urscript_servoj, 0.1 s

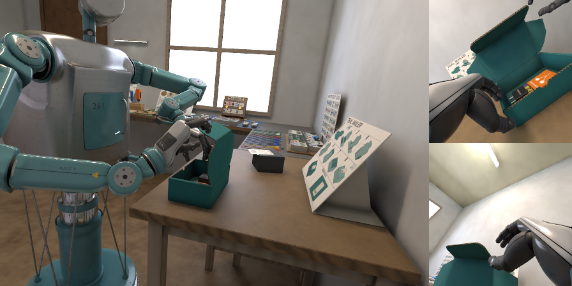R joints 40 47 -50 92 21 40 59, 540 -131 1014, 35 92 -15, 38 0 93, 32, tips 15 23 124, 21 70 125, 4 70 126. L joints 87 41 -110 133 12 -79 111, 452 99 880, 23 -18 -96, -97 0 -23, 52, tips 15 -14 124, 21 -80 125, 4 -81 125. Torso joints 275. Base. Camera 746 -730 1152, -26 94 -23, 96 28 8
servoj([0.6934, 0.8238, -0.8660, 1.6024, 0.3708, 0.6962, 1.0338]) # right
rq_move(171) # right
set_thumb([0.015, 0.023, 0.124]) # right
set_index([0.021, 0.070, 0.125]) # right
set_middle([0.004, 0.070, 0.126]) # right
servoj([1.5242, 0.7127, -1.9148, 2.3210, 0.2110, -1.3773, 1.9355]) # left
rq_move(118) # left
set_thumb([0.015, -0.014, 0.124]) # left
set_index([0.021, -0.080, 0.125]) # left
set_middle([0.004, -0.081, 0.125]) # left
set_torso([0.275])
set_base([0.000, 0.000, 0.0000])

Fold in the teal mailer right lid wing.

servoj([0.7115, 0.9277, -0.8844, 1.6571, 0.4254, 0.5798, 1.1581]) # right
rq_move(170) # right
servoj([1.5189, 0.7119, -1.9179, 2.2996, 0.2315, -1.3537, 1.9312]) # left
rq_move(111) # left
set_index([0.021, -0.081, 0.125]) # left
set_middle([0.003, -0.085, 0.128]) # left
set_base([0.000, 0.000, -0.0001])
